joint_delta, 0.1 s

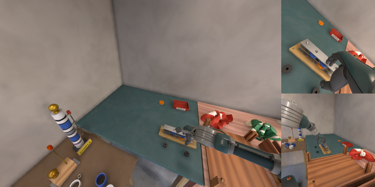R joints 53 78 -76 124 34 -63 78, 463 -297 882, 0 1 -100, 96 -30 -1, 54, tips 15 12 124, 24 81 125, 6 81 125, -10 39 64, -21 38 58. Torso joints 714. Base. Camera 139 -7 1453, 82 -1 -57, -2 -100 0

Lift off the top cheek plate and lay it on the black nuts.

R521415514425506434520502t500499500i500501500m500501500r500501501l500501501 B500500500
